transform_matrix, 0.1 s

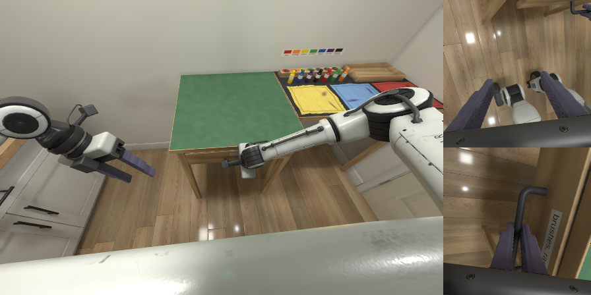R 475 -129 708, 41 -1 -91, 91 -1 41, 12. L 362 228 901, -1 -34 -94, -2 -94 34, 80. Base. Head -6 54. Camera 141 -7 1321, 58 -6 -81, -10 -100 0
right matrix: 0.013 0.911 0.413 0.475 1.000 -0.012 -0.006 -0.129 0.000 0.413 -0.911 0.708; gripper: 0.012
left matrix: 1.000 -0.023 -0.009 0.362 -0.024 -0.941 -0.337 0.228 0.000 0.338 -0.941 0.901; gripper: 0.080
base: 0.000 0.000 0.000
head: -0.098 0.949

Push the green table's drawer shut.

right matrix: 0.022 0.899 0.437 0.490 1.000 -0.019 -0.012 -0.130 -0.002 0.437 -0.900 0.709; gripper: 0.008
left matrix: 1.000 -0.022 -0.010 0.363 -0.024 -0.941 -0.338 0.228 -0.002 0.338 -0.941 0.901
head: -0.101 0.949
